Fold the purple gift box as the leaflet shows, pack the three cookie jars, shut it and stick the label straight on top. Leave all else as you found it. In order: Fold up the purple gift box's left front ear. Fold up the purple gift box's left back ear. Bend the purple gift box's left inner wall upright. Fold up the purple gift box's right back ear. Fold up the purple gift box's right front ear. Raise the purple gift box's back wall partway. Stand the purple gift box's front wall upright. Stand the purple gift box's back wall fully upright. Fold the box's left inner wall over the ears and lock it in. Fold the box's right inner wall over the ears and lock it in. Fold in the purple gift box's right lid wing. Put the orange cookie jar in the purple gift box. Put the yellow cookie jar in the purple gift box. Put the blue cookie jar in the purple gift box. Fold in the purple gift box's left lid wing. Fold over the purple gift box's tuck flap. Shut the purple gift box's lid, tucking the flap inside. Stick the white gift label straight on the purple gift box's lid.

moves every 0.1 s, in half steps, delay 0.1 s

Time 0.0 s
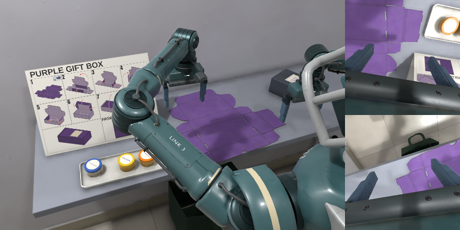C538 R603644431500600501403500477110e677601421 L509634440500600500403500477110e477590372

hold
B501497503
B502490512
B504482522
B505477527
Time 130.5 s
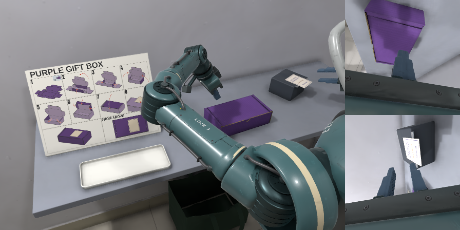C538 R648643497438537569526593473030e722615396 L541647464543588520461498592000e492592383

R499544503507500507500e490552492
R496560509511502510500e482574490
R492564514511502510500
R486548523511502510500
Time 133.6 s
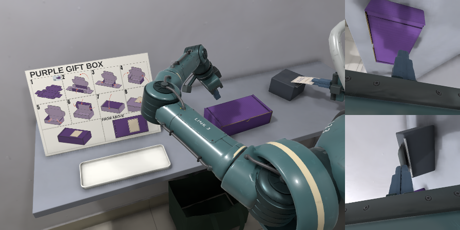C538 R647651500436522574515598484000e716636393 L541647464543588520461498592000e492592383

R483482480498502501500e520440506
R480480479498502501500e506492494
R481482481e492538484 L500500500
R466486476497504499500e475580478
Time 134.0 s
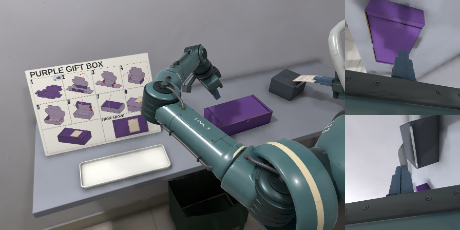C538 R644646496438523575515597483000e720626393 L541647464543588520461498592000e492592383

R439488465499506498500e449614482
R424492460499510498500
R417492460499512498500
R413494457499512498500
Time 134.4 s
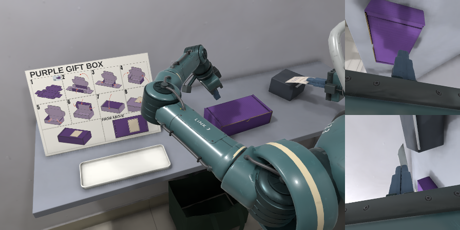C538 R632644488441524577515597480000e710648389 L540647464543588520461498592000e492592383

R411498458499512498500e399582504
R412500460499512498500e394570504
R409502460499510498500e392558503
R409504460498510497500
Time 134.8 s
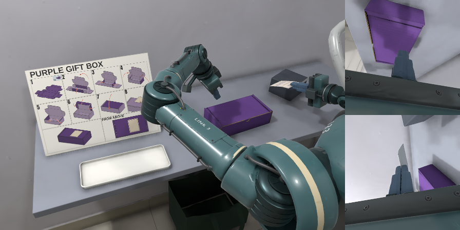C538 R613643479449526582513597478000e689666390 L541647464543588520461498592000e492592383

R409506460496512498500
R409510460497512499500
R410514461497510499500
R414516464499510498500
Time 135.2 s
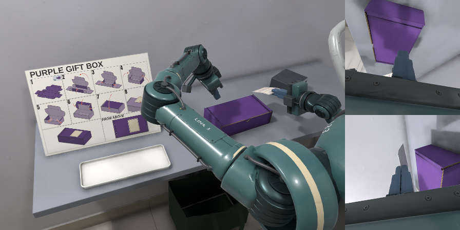C538 R593645470457529586512596474000e665675389 L540647464543588520461498592000e492592383

R420520469499510498500
R432522474497510499500e426506471
R451520481e450502477
R468514489e475500487
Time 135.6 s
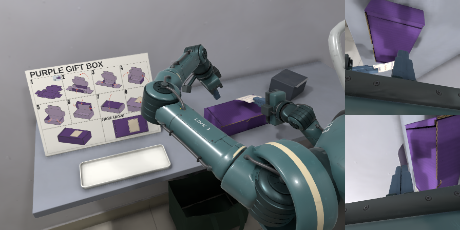C538 R575649463464531588511595471000e646678383 L540647464543588520461498592000e492592383

R485508495
hold
hold
hold
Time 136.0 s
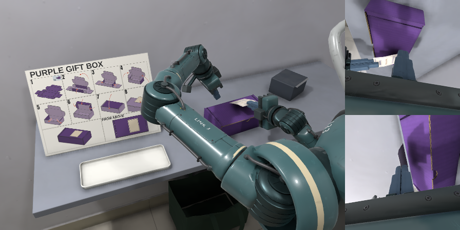C538 R571651461464531588511595471000e643678381 L541647464543588520461498592000e492592383

hold
hold
R501498502
R502498503
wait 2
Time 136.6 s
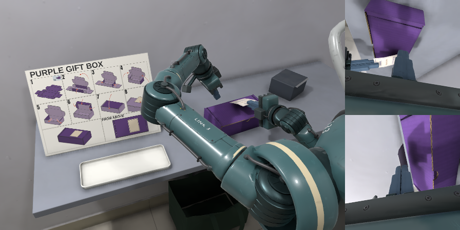C538 R571651462464531588511595471000e643678382 L540647464543588520461498592000e492592383

R499520503504500500500 L526508512
R500538504508502502500 L552516524
R502542503510502505500 L572526533e551510541
R502536499512500504500 L577530537501498502500e562512547
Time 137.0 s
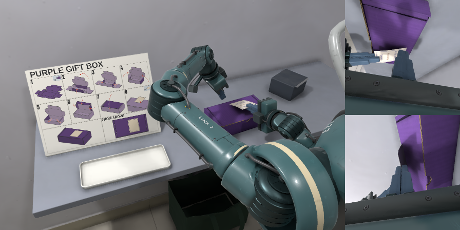C538 R571656463465527590510596475000e645678380 L548649468543588520461498592000e496593386

R501520497 L576538535e564520543
L568542531e561526538
R500500500 L550542523e546526526
L530538514e532522518
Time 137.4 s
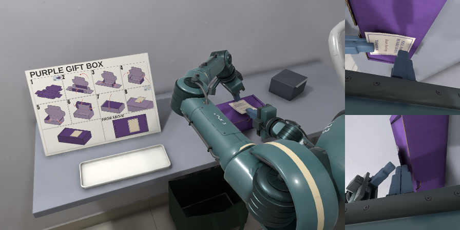C538 R571660462464522591509597479000e648679376 L564658475542589520461498592000e510598395

L513530506
L503520501
L500516500
R499500498500500500513
